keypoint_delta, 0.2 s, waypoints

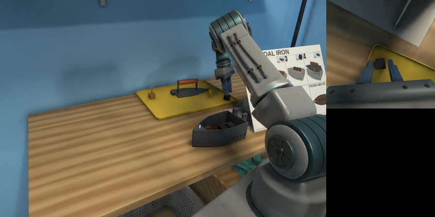R 306 420 983, 22 96 -17, -60 -1 -80, 34. Base. Camera 467, 0 46 89, 100 0 0

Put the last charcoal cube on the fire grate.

R499515501 B500500500
